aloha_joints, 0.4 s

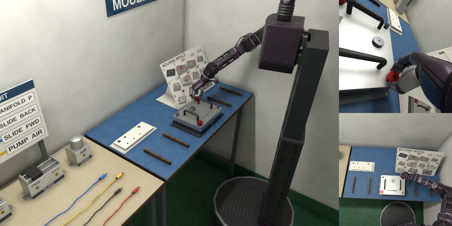R joints 38 42 -77 86 44 -29 12, 459 -121 76, 0 -1 -100, 74 67 -1, 22, tips 13 22 104, 21 56 105, 5 57 105, -8 34 52, -17 33 47. Torso joints 882. Base. Camera 1 1423 1070, 32 -76 -57, -92 -38 0
[0.655, 0.737, -1.344, 1.507, 0.766, -0.506, 0.206, 0.27, 0.013, 0.022, 0.104, 0.021, 0.056, 0.105, 0.005, 0.057, 0.105, -0.008, 0.034, 0.052, -0.017, 0.033, 0.047, 0.882, 0.000, 0.000, 0.000]

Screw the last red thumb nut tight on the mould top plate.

[0.574, 0.724, -1.242, 1.539, 0.605, -0.567, 0.363, 0.09, 0.018, 0.062, 0.082, 0.017, 0.035, 0.097, 0.004, 0.034, 0.094, -0.008, 0.034, 0.049, -0.017, 0.033, 0.044, 0.882, 0.000, 0.000, 0.000]
